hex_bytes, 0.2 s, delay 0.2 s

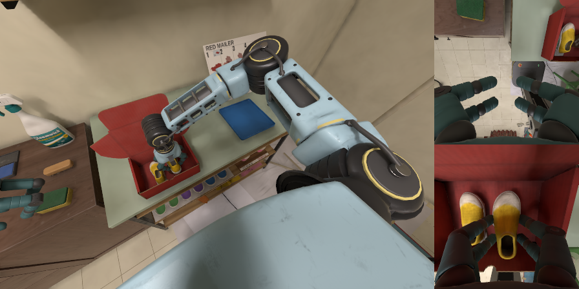R -162 515 268, -7 99 11, 86 0 51, 35, tips 19 -26 130, 19 25 131, -19 25 131, -19 -24 130. L -388 335 52, 0 100 0, 85 0 52, 25, tips 19 20 110, 19 -20 109, -19 -20 109, -19 20 109. Base. Head -32 56. Camera 580, 2 82 57, 100 -3 0

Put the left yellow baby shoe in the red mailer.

7FF7F8808800800800D0D8017D680380084A8258008408198007CC819800800800800800800C7A800800800800800800800800800800800800800800800800800
